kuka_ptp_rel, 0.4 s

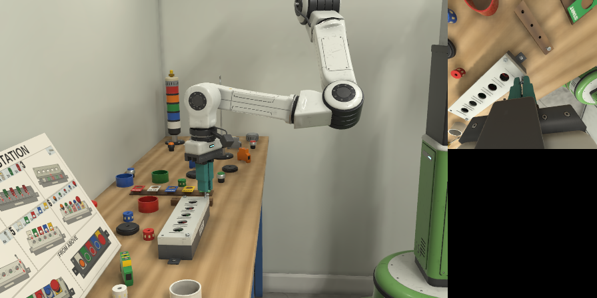R joints -107 48 102 115 133 98 -160, 627 303 85, 0 0 -100, -50 -86 0, 8. Torso joints 540. Base. Camera 435 1451 459, 12 -97 -23, -99 -12 -3

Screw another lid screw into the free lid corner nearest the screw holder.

PTP_REL {A1 -0.16, A2 -0.58, A3 1.05, A4 -1.42, A5 1.01, A6 -1.40, A7 0.61}
GRIP(0.0)
